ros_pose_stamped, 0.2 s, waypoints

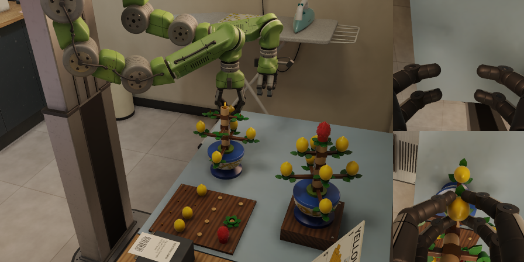R 463 67 200, 0 0 -100, 96 28 0, 6, tips 19 -10 146, 18 11 146, -18 10 146, -18 -11 145. L 532 288 170, 0 0 -100, 8 -100 0, 42, tips 18 29 131, 18 -29 131, -18 -29 131, -18 29 131. Base. Camera 887 -1132 899, -36 77 -52, 92 39 -5
right_pose: {position: {x: 0.4633, y: 0.0668, z: 0.2004}, orientation: {x: 0.601, y: 0.799, z: -0.002, w: 0.001}}
right_gripper: {position: 0.0055}
right_thumb: {thumb_x: 0.0186, thumb_y: -0.0102, thumb_z: 0.1458}
right_index: {index_x: 0.0184, index_y: 0.0114, index_z: 0.1459}
right_middle: {middle_x: -0.0184, middle_y: 0.0103, middle_z: 0.1456}
right_ring: {ring_x: -0.0184, ring_y: -0.0108, ring_z: 0.1451}
left_pose: {position: {x: 0.5316, y: 0.2878, z: 0.1702}, orientation: {x: 0.999, y: 0.042, z: 0.001, w: 0.001}}
left_gripper: {position: 0.0417}
left_thumb: {thumb_x: 0.0182, thumb_y: 0.0289, thumb_z: 0.1310}
left_index: {index_x: 0.0184, index_y: -0.0288, index_z: 0.1306}
left_middle: {middle_x: -0.0184, middle_y: -0.0289, middle_z: 0.1308}
left_ring: {ring_x: -0.0184, ring_y: 0.0290, ring_z: 0.1308}
base: {forward: 0.0000, left: 0.0000, turn_left: 0.000}

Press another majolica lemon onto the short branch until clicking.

right_pose: {position: {x: 0.4631, y: 0.0662, z: 0.2106}, orientation: {x: 0.601, y: 0.799, z: -0.002, w: 0.000}}
right_gripper: {position: 0.0000}
right_thumb: {thumb_x: 0.0180, thumb_y: -0.0060, thumb_z: 0.1440}
right_index: {index_x: 0.0184, index_y: 0.0040, index_z: 0.1429}
right_middle: {middle_x: -0.0184, middle_y: 0.0040, middle_z: 0.1435}
right_ring: {ring_x: -0.0184, ring_y: -0.0047, ring_z: 0.1430}
left_pose: {position: {x: 0.5319, y: 0.2877, z: 0.1704}, orientation: {x: 0.999, y: 0.042, z: 0.001, w: 0.000}}
left_gripper: {position: 0.0416}
left_thumb: {thumb_x: 0.0182, thumb_y: 0.0282, thumb_z: 0.1309}
left_index: {index_x: 0.0184, index_y: -0.0290, index_z: 0.1309}
left_middle: {middle_x: -0.0184, middle_y: -0.0294, middle_z: 0.1311}
left_ring: {ring_x: -0.0184, ring_y: 0.0293, ring_z: 0.1309}
base: {forward: 0.0001, left: 0.0000, turn_left: 0.000}
